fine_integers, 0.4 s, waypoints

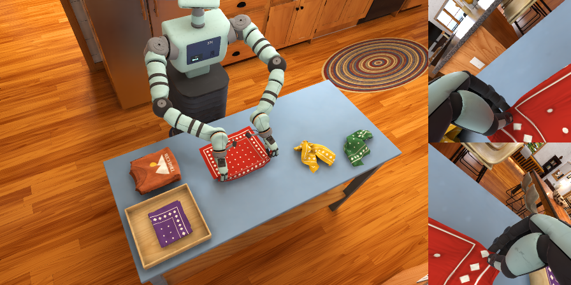R 675 -165 903, 10 -3 -100, 94 -32 10, 0, tips 13 37 102, 18 46 104, 3 46 104. L 660 103 902, 9 3 -100, -95 -31 -10, 0, tips 13 -35 103, 17 -47 105, 3 -46 104. Base. Camera 1203 -503 2098, -50 27 -82, 43 90 3
67498,-16454,90317,24849,17878,934,0,1326,3659,10231,1843,4644,10430,334,4594,10400,65951,10326,90194,-24805,18006,-932,0,1341,-3489,10307,1716,-4660,10479,318,-4563,10395,0,0,0

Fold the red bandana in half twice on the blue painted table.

65164,-16391,92204,23921,18146,1564,0,1515,4846,9717,1643,3644,10030,355,4247,10269,63512,10251,92101,-23903,18162,-1560,22,1459,-4850,9692,1669,-3517,9979,347,-4224,10213,-2,0,0
